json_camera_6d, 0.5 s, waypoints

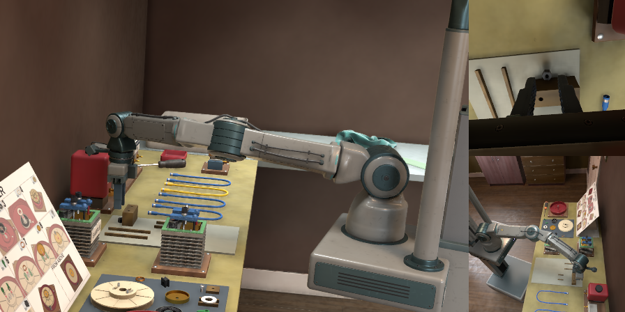R -323 131 2080, -7 97 23, 8 -23 97, 28. Base. Camera 1533, 8 -97 -24
{"arm": {"position": [-0.323, 0.131, 2.080], "rotation": [-0.995, -0.084, 0.058, 0.076, -0.229, 0.970], "gripper": 0.028}, "base": [0.000, 0.000, 0.000]}

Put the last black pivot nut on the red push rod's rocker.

{"arm": {"position": [-0.324, 0.174, 2.089], "rotation": [-0.995, -0.087, 0.057, 0.076, -0.232, 0.970], "gripper": 0.028}, "base": [0.000, 0.000, 0.000]}
